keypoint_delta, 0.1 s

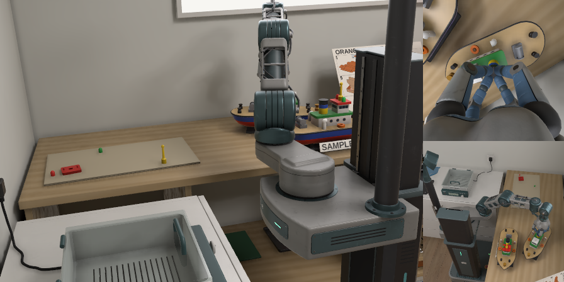R 215 381 1731, 0 100 0, -27 0 96, 12, tips 0 -15 157, 15 0 158, 0 16 158, -15 0 157. Base. Camera 557, -1 32 95, 100 4 0

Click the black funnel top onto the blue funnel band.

R500500500503500488496500512t500493500i507500500m500507500r493500500 B500500500
